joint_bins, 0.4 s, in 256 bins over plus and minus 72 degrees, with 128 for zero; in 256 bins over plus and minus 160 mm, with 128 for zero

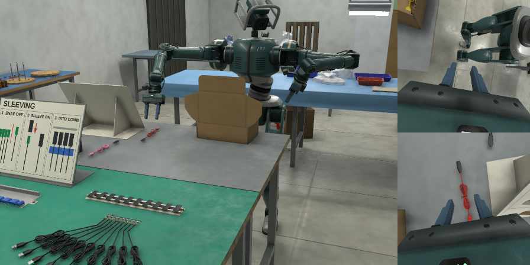R joints 103 56 -123 80 -87 42 19, 604 -386 893, 46 6 -88, 11 -99 -1, 48. L joints 89 82 -90 122 -59 83 -50, 305 256 968, -24 -47 -85, -97 4 25, 34. Torso joints 374. Base. Camera 2332 595 1436, -88 -37 -31, -38 93 -2

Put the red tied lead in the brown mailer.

112 119 130 114 130 117 125 111 128 128 128 128 128 128 128 78 128 128 128 128
